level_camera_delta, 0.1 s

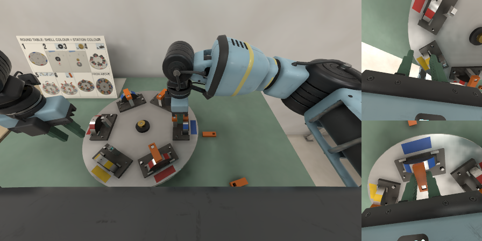R -2 357 273, 1 100 -1, 0 -1 -100, 21. L -313 305 170, 0 100 1, 97 0 26, 36. Base. Head 0 54. Camera 1313, 0 81 59, 100 0 0

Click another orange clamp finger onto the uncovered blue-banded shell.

R500500500500500500515 L500500500 B500500500
